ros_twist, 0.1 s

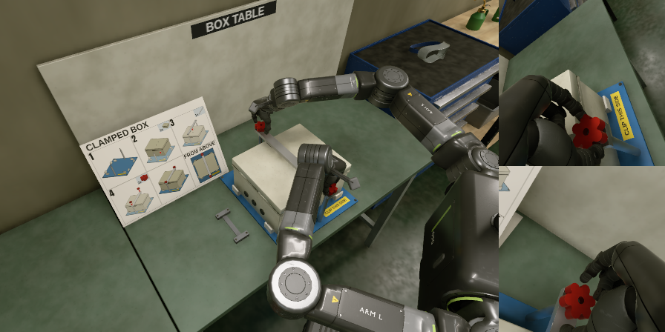R 637 -313 196, -1 -1 -100, 82 -57 0, 36, tips 15 12 124, 15 82 125, 6 44 74, -10 40 66, -22 40 59. L 351 -145 196, 0 -1 -100, 33 94 -1, 18, tips 20 -25 124, 18 -71 126, 6 -45 63, -10 -43 56, -22 -42 51. Base. Camera 339 487 943, 26 -61 -75, -92 -40 1

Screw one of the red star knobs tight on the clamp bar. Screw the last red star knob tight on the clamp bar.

right_twist: {linear: {x: -0.008, y: 0.003, z: 0.004}, angular: {x: 0.01, y: -0.05, z: 1.30}}
right_gripper: {position: 0.036}
right_thumb: {thumb_x: 0.000, thumb_y: 0.000, thumb_z: 0.000}
right_index: {index_x: 0.000, index_y: 0.000, index_z: 0.000}
right_middle: {middle_x: 0.000, middle_y: 0.000, middle_z: 0.000}
right_ring: {ring_x: 0.000, ring_y: 0.000, ring_z: 0.000}
right_little: {little_x: 0.000, little_y: 0.000, little_z: 0.000}
left_twist: {linear: {x: 0.000, y: 0.000, z: 0.000}, angular: {x: 0.00, y: 0.00, z: 0.00}}
left_gripper: {position: 0.003}
left_thumb: {thumb_x: 0.000, thumb_y: 0.000, thumb_z: 0.000}
left_index: {index_x: 0.000, index_y: 0.000, index_z: 0.000}
left_middle: {middle_x: 0.000, middle_y: 0.000, middle_z: 0.000}
left_ring: {ring_x: 0.000, ring_y: 0.000, ring_z: 0.000}
left_little: {little_x: 0.000, little_y: 0.000, little_z: 0.000}
cmd_vel: {linear: {x: 0.000, y: 0.000}, angular: {z: 0.00}}
